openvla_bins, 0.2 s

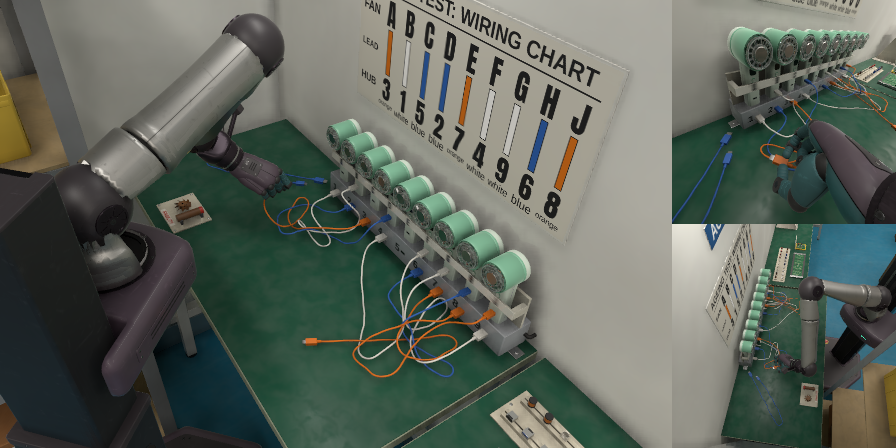R -141 -87 1364, 21 38 90, 89 31 -33, 2, tips 18 34 106, 18 58 108, 6 45 62, -10 43 56, -22 42 50. Base. Camera 901, 1 -75 -66

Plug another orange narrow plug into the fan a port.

145 129 122 128 160 154 0 128 125 130 127 130 130 128 128 128 128 128 128 128 128 128 128 128 128
